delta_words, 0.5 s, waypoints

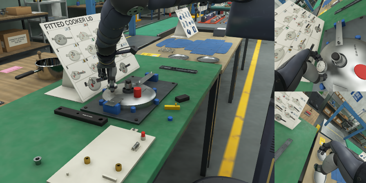R 375 145 1499, 0 100 0, -82 0 58, 40, tips 15 19 124, 24 75 125, 6 74 125, -10 40 66, -21 39 60. L -110 387 962, 0 100 0, 13 0 -99, 48, tips 15 -15 125, 24 -79 126, 7 -78 125, -10 -40 66, -22 -39 59. Camera 457, 0 39 92, 100 1 0

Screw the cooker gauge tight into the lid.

R up 1 near 1 tipaway 0 open 1t500500500r500500499l500500500 L right 1 near 1 ccw 30 open 1t500500500i500500500m500500500r500500500l500500500
